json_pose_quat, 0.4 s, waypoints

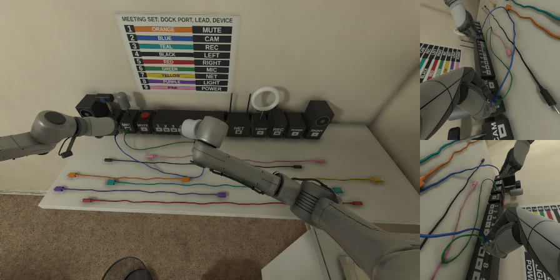R 665 51 91, 60 -24 -77, 36 93 -1, 2, tips 17 38 134, 17 64 135, 7 49 67, -11 46 60. L 680 394 89, 62 17 -77, -25 97 1, 2, tips 17 -38 133, 17 -64 135, 7 -49 68, -11 -47 60. Base. Head 0 47. Camera 136 3 632, 68 0 -73, 0 -100 0
{"right": {"position": [0.665, 0.051, 0.091], "rotation": [0.335, 0.171, 0.924, -0.067], "gripper": 0.002, "thumb": [0.017, 0.038, 0.134], "index": [0.017, 0.064, 0.135], "middle": [0.007, 0.049, 0.067], "ring": [-0.011, 0.046, 0.060]}, "left": {"position": [0.680, 0.394, 0.089], "rotation": [0.338, -0.120, 0.932, 0.046], "gripper": 0.002, "thumb": [0.017, -0.038, 0.133], "index": [0.017, -0.064, 0.135], "middle": [0.007, -0.049, 0.068], "ring": [-0.011, -0.047, 0.060]}, "base": [0.000, 0.000, 0.000], "head": [-0.001, 0.819]}

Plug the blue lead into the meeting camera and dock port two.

{"right": {"position": [0.667, 0.148, 0.083], "rotation": [0.339, 0.077, 0.937, -0.029], "gripper": 0.000, "thumb": [0.020, 0.069, 0.121], "index": [0.023, 0.034, 0.121], "middle": [0.007, 0.048, 0.068]}, "left": {"position": [0.685, 0.444, 0.077], "rotation": [0.344, -0.016, 0.939, 0.004], "gripper": 0.000, "thumb": [0.019, -0.064, 0.122], "index": [0.022, -0.038, 0.122], "middle": [0.007, -0.049, 0.067]}, "head": [-0.002, 0.819]}
